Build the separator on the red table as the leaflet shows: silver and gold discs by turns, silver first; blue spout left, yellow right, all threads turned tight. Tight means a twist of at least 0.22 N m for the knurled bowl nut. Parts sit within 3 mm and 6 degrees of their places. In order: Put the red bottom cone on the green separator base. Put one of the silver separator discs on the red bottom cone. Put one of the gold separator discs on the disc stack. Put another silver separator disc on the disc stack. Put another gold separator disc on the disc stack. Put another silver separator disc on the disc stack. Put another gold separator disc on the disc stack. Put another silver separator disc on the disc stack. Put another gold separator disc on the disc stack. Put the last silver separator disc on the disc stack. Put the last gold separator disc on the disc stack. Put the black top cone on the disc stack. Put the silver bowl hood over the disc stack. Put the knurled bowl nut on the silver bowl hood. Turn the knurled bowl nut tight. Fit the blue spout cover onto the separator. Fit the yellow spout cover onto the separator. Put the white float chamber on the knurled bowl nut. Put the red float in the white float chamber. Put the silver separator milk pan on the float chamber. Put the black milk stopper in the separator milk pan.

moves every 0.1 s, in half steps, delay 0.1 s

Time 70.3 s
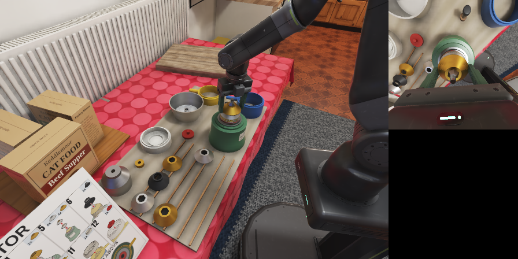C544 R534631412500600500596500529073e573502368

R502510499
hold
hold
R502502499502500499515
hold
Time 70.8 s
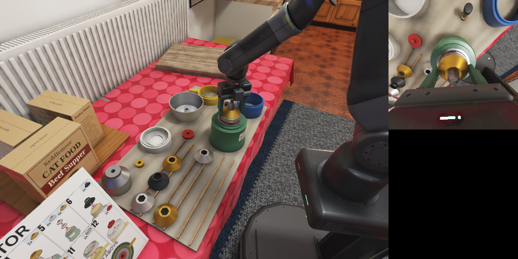C544 R534634412500600500596500529073e572503369

hold
hold
hold
hold
R502492499
R500474497500502500500
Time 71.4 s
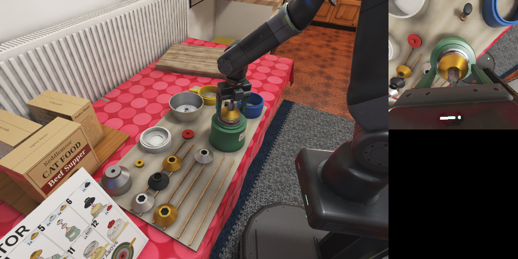C544 R534634412500600500596500529088e571503369

R497452493500512500500
R487434484500526500500
R472442471500534500500
R458474457500536500500
R450508450500538500500
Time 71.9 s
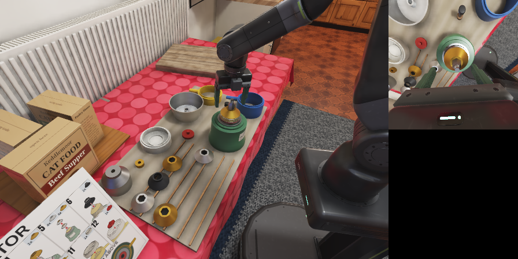C544 R531621408500600500599500512088e578499363

R453532451498538501500
R458546457498538501500
R463552460500538500500
R466556464501538502500
R468560467501538502500
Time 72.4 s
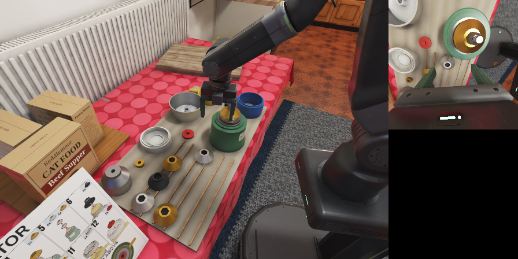C544 R519629396501600500597499477088e568503360

R471566470498538501500
R473570473498538501500
R478574476501538502500
R484576480501536502500
R489564486498528501500
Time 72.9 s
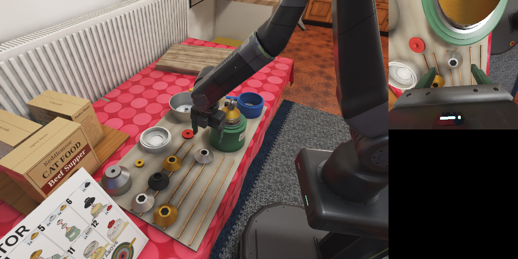C544 R511647389500600500582500443088e552512360

R495544494498516501500
R500526497501508502500
hold
hold
hold
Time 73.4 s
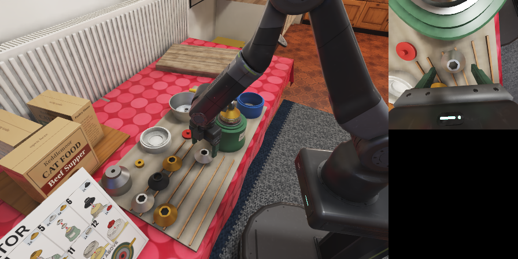C544 R509658387500600500573500432088e544519360

hold
R501502502
hold
hold
R503500500
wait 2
R502518499
R503534497
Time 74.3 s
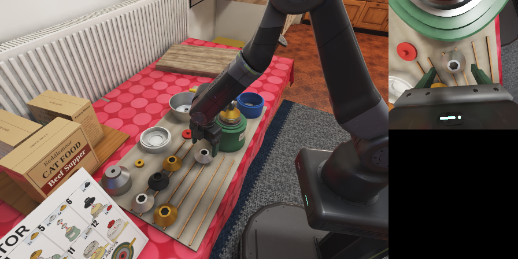C544 R509658387500600500573500432088e544519361

R502544499
R502544499
R502536499
R502522499
hold
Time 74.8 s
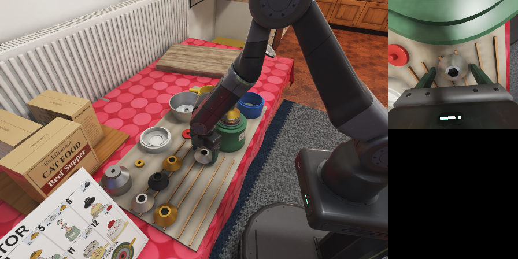C544 R509668387500600500573500432088e538526362

hold
R502502499500500500479
hold
hold
hold
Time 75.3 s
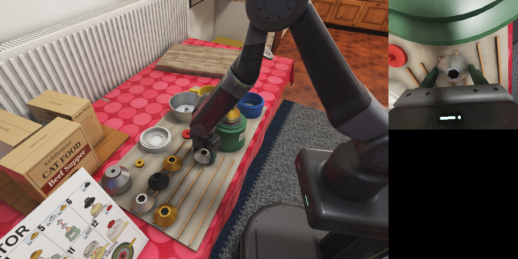C544 R509669387500600500573500432074e537526362

hold
hold
hold
R502500499500500500490
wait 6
R501488502
R503468500
R504440502500498500500
R507418505
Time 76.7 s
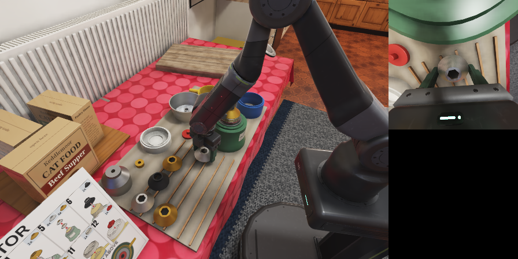C544 R509666387500600500573500432074e539524362

R513406510500498500500
R518404513500496500500
R525406521500496500500
R528410526499496498500
R533412532499496498500
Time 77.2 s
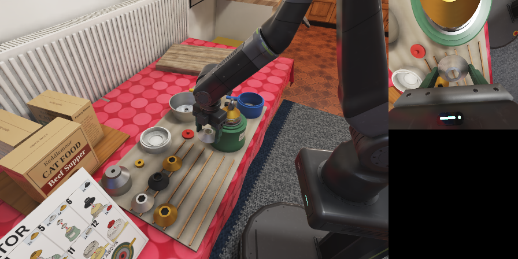C544 R513641390500600500575501434074e558508359

R537416537500496500500
R544420542500496500500
R549426545502496499500
R553438550502496499500
R554452551
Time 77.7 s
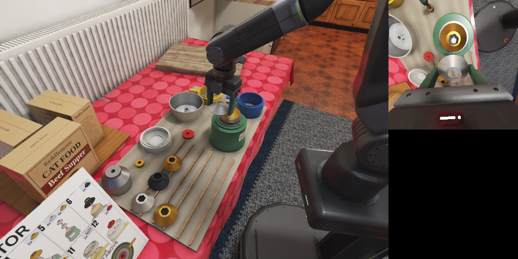C544 R523618401500600500578500437074e578498359

R546482545500498500500
R536508532
R519522518
R508522507502498499500
R503516500
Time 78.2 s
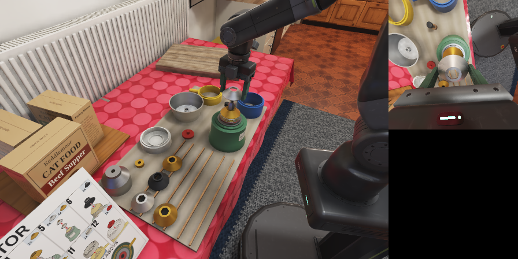C544 R534614411500600500579500438074e584497361

hold
hold
hold
R500516497
R500534497
R500550500
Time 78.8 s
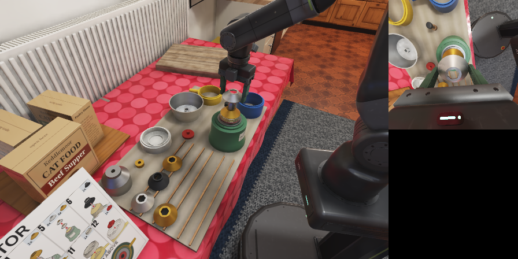C544 R534617412500600500579500439074e582497362

R500556500
R502554499
R503546497
R502534499
R502520499
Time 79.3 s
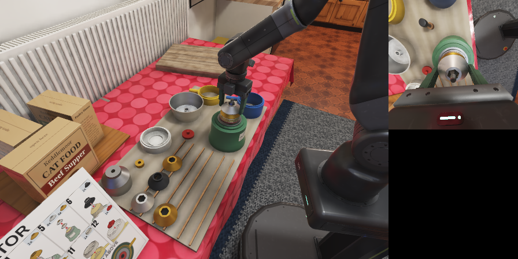C544 R534630412500600500579500439074e574502367

R502510499
hold
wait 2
R502502499500500500514
hold
hold
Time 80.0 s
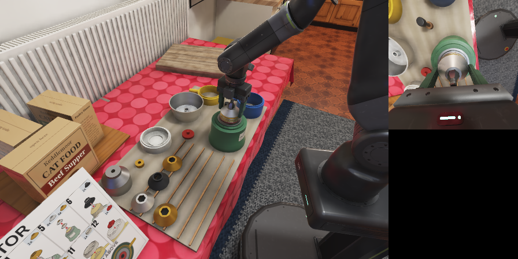C544 R534633412500600500579500439074e572503369

R500500497
R500492497
R500478497
R491468492500496500500
R471466480500488500500
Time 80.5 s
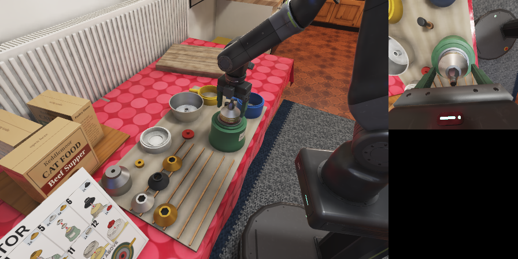C544 R534631412500600500579500439088e574502368

R447480466500480500500
R426502452500474500500
R413522446500470500500
R413534446500468500500
R416540447498468501500
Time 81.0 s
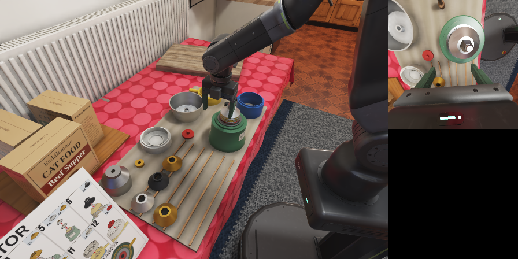C544 R518628402500600500590500456088e568503362

R417544448498466501500
R419548450500466503500
R421552450501466502500
R424554450500466500500
R426558452498468501500
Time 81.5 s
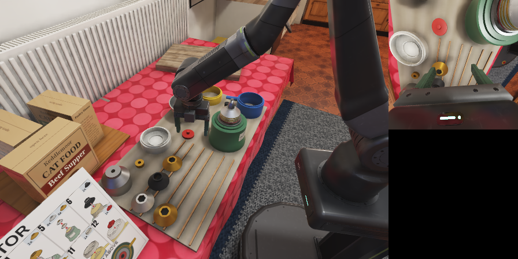C544 R495640388500600501599500486088e550514358

R433560459498472501500
R447560466500476503500
R464550478500484503500
R483536488500490500500
R496522498
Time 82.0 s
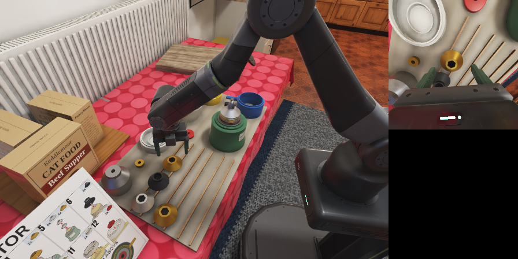C544 R479655378500600500599500510088e534527353

hold
R503502500
hold
hold
R503518500
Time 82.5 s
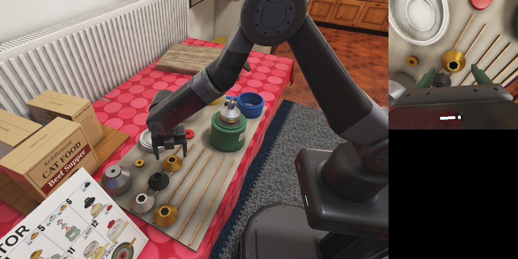C544 R478658377500600500599499512088e533529353

R503534500
R503544500
R500544500
R503536500
R503522500
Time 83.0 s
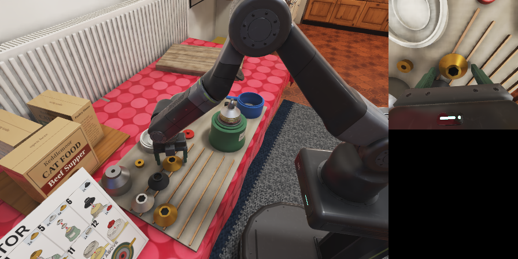C544 R478667378501600500599499512088e529534354

R503510500
hold
hold
R502500499500500500479
hold
hold
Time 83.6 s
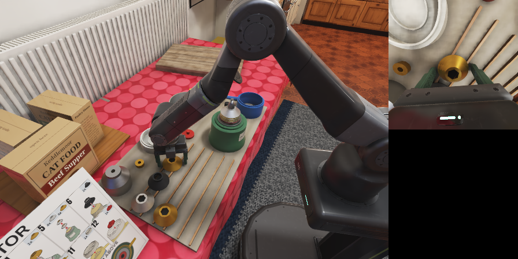C544 R479669378501600500599499512085e527536354

hold
hold
R502500499500500503491
hold
R501502502500500500500
hold
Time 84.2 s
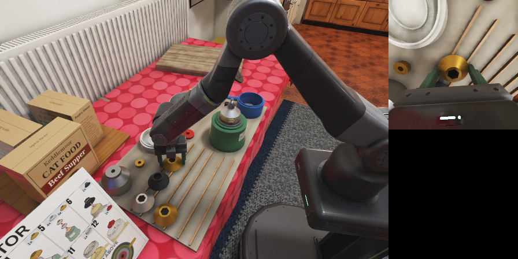C544 R479669377500600500599500512073e528536354

hold
R502502499
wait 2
R502486499
R503466500
R513438507500498500500
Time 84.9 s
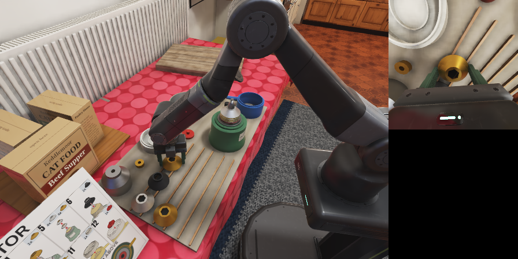C544 R479667378500600500599500512072e528535354

R527418514500496500500
R542410523500494500500
R552414530500494500500
R559422535500494500500
R563426537500494500500
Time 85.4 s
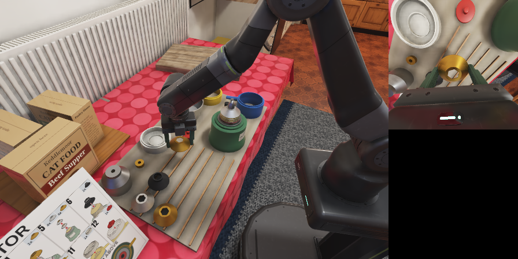C544 R488645383499600500599501516072e542520356

R567428539500492497500
R569432542500492497500
R573436544500494500500
R573438544500494500500
R576442544502494499500
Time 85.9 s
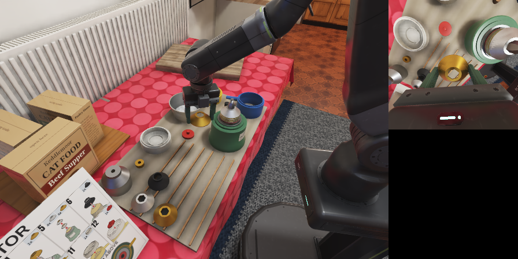C544 R507626395499600500597501523072e562506359

R578446545500494497500
R580452549500494500500
R582462547500494500500
R572480542502496499500
R559500535502496499500
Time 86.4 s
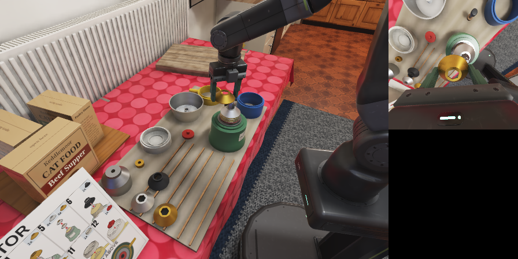C544 R528613408499600499596501528072e581497360

R535516521
R516522507
R504516502
hold
hold
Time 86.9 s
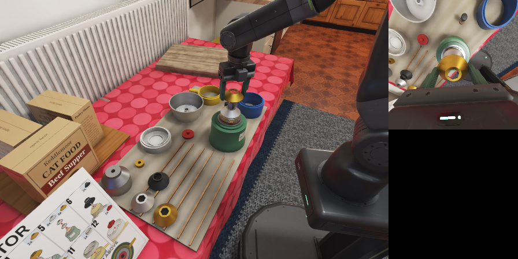C544 R534616412500600500595500530072e583497362

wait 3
R500502497
hold
hold
R500500497
hold
R502504499
R502516499
R502530499
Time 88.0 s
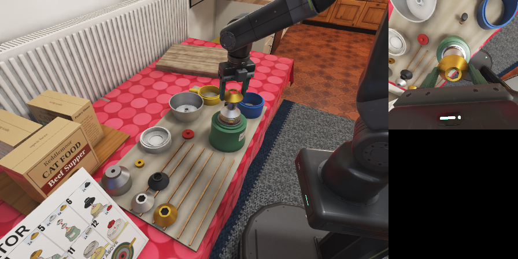C544 R534616412500600500595500530072e583497362

R502546499
R502554499
R500552497
R500544497
R502532499
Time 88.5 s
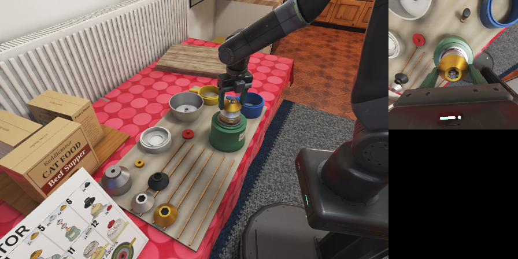C544 R534627412500600500596500530072e576501366

R502518499
R502508499
R502504499
hold
hold
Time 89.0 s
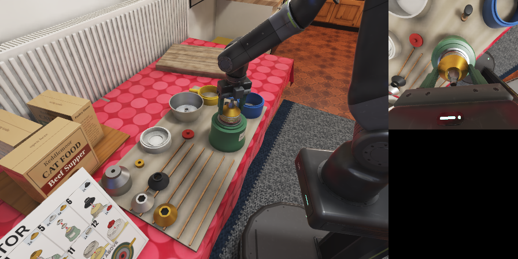C544 R534632412500600500596500530072e573502368

R502500499500500500515
hold
hold
hold
hold
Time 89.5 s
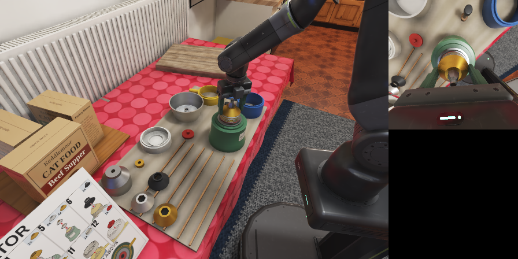C544 R534632412500600500596500530072e573502368

hold
R502498499
R500484497500498500500
R499466496500494500500
R493438488500482500500
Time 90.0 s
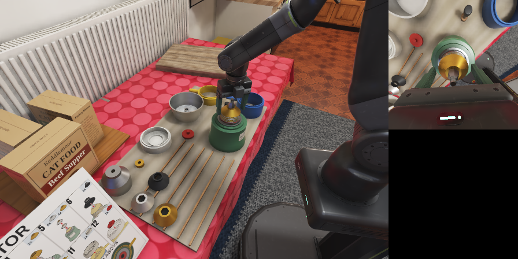C544 R534630412500600500595500530087e574502368

R481418479500472500500
R462424459500464500500
R440446441500460500500
R428474430500458500500
R424496425500456500500
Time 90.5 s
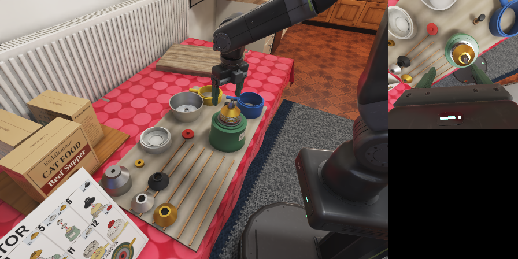C544 R525613403500600500584500554087e582497358

R423514423500454500500
R424526425500454500500
R426534426500452500500
R427538428498452501500
R428542430498452501500
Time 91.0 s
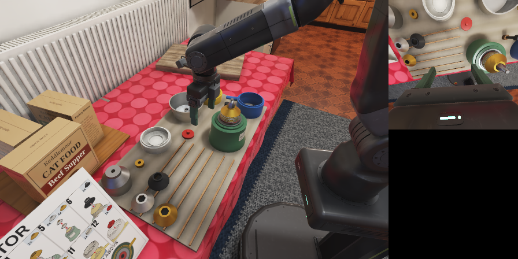C544 R505616383500600501553499585087e570501352

R428544430498450501500
R429548431498450501500
R431552433500452500500
R432554434500454500500
R435556435498454501500
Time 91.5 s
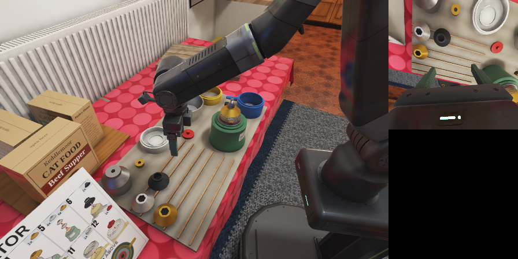C544 R485628364501600500509499600087e552510345

R436558436498454501500
R436560436500456503500
R436564439500458503500
R441566442498460501500
R450564450500466500500
